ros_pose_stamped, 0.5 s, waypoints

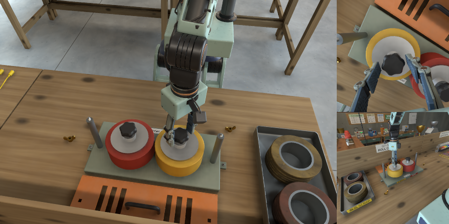R 522 12 161, 1 0 -100, 72 -70 1, 62. Base. Camera 909 30 729, -63 -9 -77, -15 99 1
pose: {position: {x: 0.5218, y: 0.0120, z: 0.1606}, orientation: {x: 0.921, y: 0.389, z: 0.005, w: 0.001}}
gripper: {position: 0.0618}
base: {forward: 0.0000, left: 0.0000, turn_left: 0.000}

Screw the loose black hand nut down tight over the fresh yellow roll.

pose: {position: {x: 0.5219, y: 0.0124, z: 0.1608}, orientation: {x: 0.547, y: 0.837, z: 0.004, w: 0.000}}
base: {forward: 0.0000, left: 0.0001, turn_left: 0.000}
